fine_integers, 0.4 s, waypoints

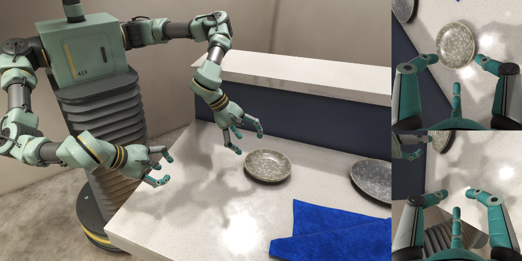R 602 38 124, -5 75 -66, 2 -66 -75, 40, tips 0 -28 147, 24 14 147, -24 14 147. L 633 319 122, 36 41 -84, 38 -89 -27, 79, tips 0 47 147, 41 -24 147, -41 -23 147. Camera 1131 -164 653, -70 42 -58, 53 85 -3
60214,3759,12444,-22896,-414,437,3991,0,-2780,14667,2419,1416,14693,-2435,1391,14670,63341,31871,12225,-26737,-4442,-6204,7897,0,4749,14669,4143,-2386,14676,-4089,-2347,14670

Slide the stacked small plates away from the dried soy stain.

60221,3787,12453,-22873,-441,370,4065,0,-2750,14638,2397,1417,14684,-2509,1470,14707,63252,31804,12454,-26737,-4436,-6177,7925,0,4728,14697,4164,-2392,14667,-4046,-2409,14643
